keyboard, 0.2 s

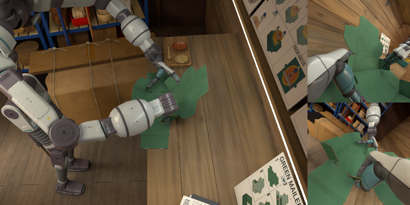R 1 1218 1040, 12 99 1, -7 0 100, 4, tips 22 40 153, 24 75 155, 9 54 93. L -6 1248 1275, -22 49 -84, -97 0 26, 119, tips 22 32 141, 29 -147 142, 6 -148 143. Base. Camera 1278, -4 73 68, 100 5 0

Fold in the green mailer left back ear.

R> x4 thumb 0 3 0 index 0 -4 0 L> index 1 -1 0
